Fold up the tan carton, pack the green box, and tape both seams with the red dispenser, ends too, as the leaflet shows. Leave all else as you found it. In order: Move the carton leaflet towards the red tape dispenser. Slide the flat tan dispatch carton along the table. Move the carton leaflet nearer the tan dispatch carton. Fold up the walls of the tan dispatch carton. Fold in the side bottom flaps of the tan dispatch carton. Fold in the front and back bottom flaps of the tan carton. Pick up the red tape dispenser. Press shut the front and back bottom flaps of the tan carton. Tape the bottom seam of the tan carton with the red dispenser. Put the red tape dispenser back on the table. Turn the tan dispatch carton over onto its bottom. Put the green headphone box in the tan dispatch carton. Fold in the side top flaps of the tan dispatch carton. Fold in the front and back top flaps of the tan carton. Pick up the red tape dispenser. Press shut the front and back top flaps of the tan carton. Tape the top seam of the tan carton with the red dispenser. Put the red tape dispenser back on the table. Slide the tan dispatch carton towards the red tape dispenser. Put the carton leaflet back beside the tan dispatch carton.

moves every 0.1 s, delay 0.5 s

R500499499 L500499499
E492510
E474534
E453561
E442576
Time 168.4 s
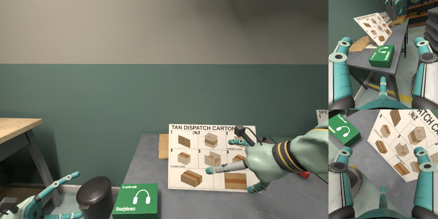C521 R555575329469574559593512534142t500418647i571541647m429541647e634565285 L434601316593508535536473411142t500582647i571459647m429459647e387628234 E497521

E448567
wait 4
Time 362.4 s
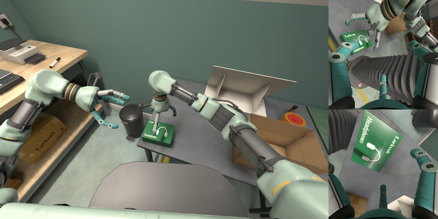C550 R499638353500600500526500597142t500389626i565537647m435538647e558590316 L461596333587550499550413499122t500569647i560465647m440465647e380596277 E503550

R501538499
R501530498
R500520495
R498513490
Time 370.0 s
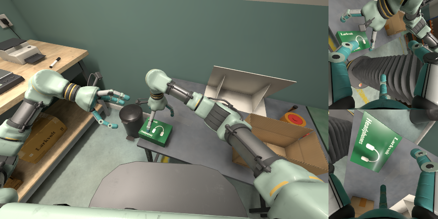C550 R495638356500600500540500592142t500389626i565537647m435537647e553589316 L461596333587550499550413499122t500569647i560465647m440465647e380596277 E503550

R501531498
R499520494
R497513490
R496507489
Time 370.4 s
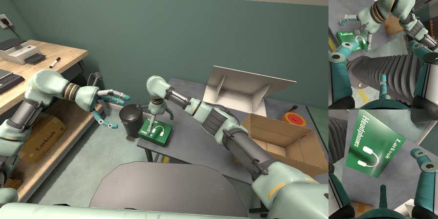C550 R495648356500600500540500592142t500389626i565537647m435537647e551595313 L461596333587550499550413499122t500569647i560465647m440465647e380596277 E503550

R497506488
R498504491
hold
Ri499498500m500499501
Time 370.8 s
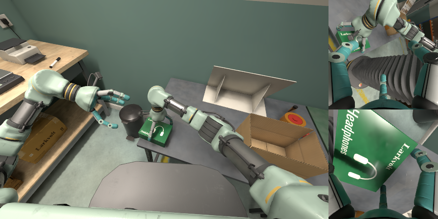C550 R495660355500600500540500592142t500389626i565537647m435537647e549600310 L461596333587550499550413499122t500569647i560465647m440465647e380596277 E503550

hold
Ri499498499m501498501
Rt500503504i500498499m502497501
Rt500516513
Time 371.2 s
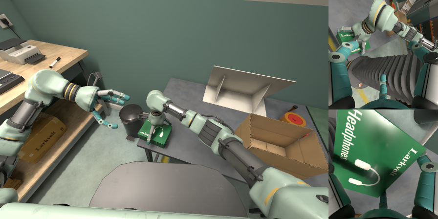C550 R494663352500600500540500592142t500389626i565538647m435538646e549603308 L461596333587550499550413499122t500569647i560465647m440465647e380596277 E503550

Rt500519515i502500500m502497500
Rt500517512i501501501m502498500
Rt500521512i499500502
Rt500521513i498498503m500497500
Rt500521512i498496503m499496500
Rt500521511i498492502m498493500
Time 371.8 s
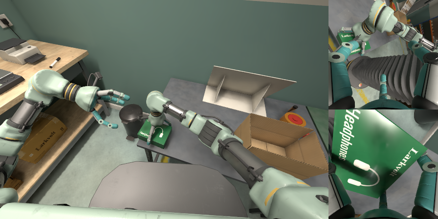C550 R494663352500600500540500592142t500393631i564536646m435537647e549603308 L461596333587550499550413499122t500569647i560465647m440465647e380596277 E503550

Rt500521512i497487502m498490501
Rt500521511i499485501m498488501
hold
hold
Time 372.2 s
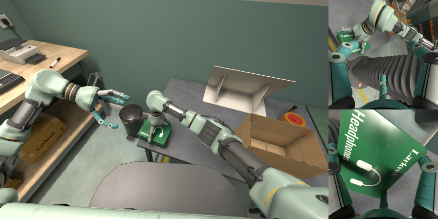C550 R493663352499600499539502592142t500401637i565541646m436540646e549603308 L461596333587550499550413499122t500569647i560465647m440465647e380596277 E503550

hold
R503496501
R504491501
R508486500
